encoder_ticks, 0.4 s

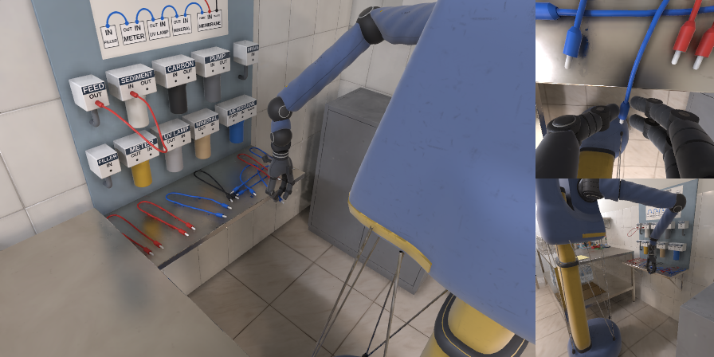R joints 79 30 -124 98 -54 -12 -117, 642 -161 769, -5 0 -100, 7 -100 0, 15, tips 0 -19 176, 15 18 178, -15 18 177. Torso joints 896. Base. Camera -124 678 1644, 58 -58 -57, -69 -73 4
2952,2384,641,3160,1439,1916,713,15,0,-19,176,15,18,178,-15,18,177,896,0,0,2048

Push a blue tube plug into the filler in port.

2951,2384,640,3160,1439,1917,712,29,0,-27,177,15,24,178,-15,24,178,896,0,0,2048
